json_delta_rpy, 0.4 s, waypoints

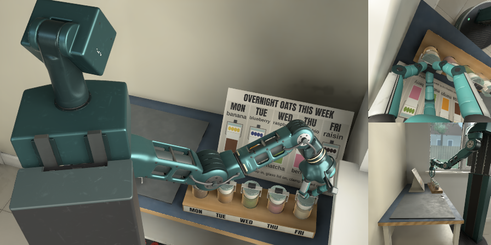R 156 -593 951, 0 0 -100, 36 93 0, 14, tips 0 -15 152, 14 8 153, -13 8 152. Base. Camera -588 -162 2012, 71 -5 -70, -9 -100 -2

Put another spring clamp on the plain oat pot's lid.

{"arm": {"position": {"x": 0.4, "y": 0.5, "z": -9.9}, "grip": 0.00, "thumb": {"thumb_x": 0.0, "thumb_y": 2.4, "thumb_z": -1.0}, "index": {"index_x": -6.3, "index_y": -3.6, "index_z": -3.0}, "middle": {"middle_x": 6.2, "middle_y": -3.6, "middle_z": -3.0}}, "base": {"forward": 0.1, "left": 0.1, "turn_left": 0.0}}
